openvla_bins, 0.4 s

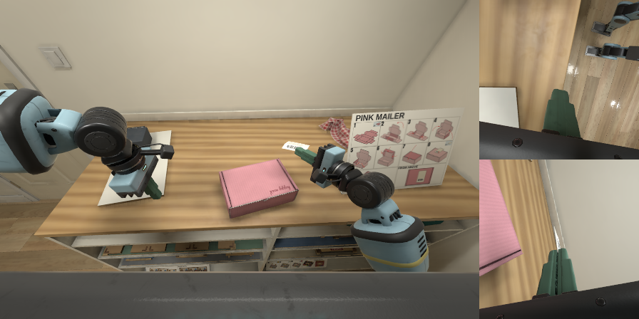R 191 -25 541, -50 -45 74, 0 -85 -52, 0. L -225 93 457, 10 69 72, -1 72 -69, 0. Base. Head 0 46. Camera 569, 0 -70 -72

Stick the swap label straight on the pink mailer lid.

105 149 129 130 82 94 0 147 120 142 129 126 115 0 128 128 128 128 128
